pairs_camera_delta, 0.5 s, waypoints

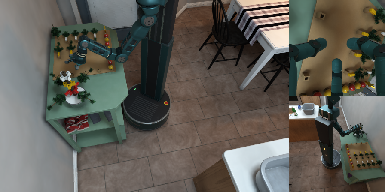R -492 -244 1382, -50 10 86, 2 -99 13, 38, tips 0 -28 153, 24 14 153, -23 13 153. Base. Camera 2048, 2 -53 -85

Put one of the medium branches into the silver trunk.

position x=-31 y=-61 z=+73 rotation rx=+25.2 ry=-10.6 rz=-27.1 grip=+1 index index_x=+0 index_y=+0 index_z=+0 middle middle_x=+0 middle_y=+0 middle_z=+0 | base forward=+0 left=+0 turn_left=+0.0
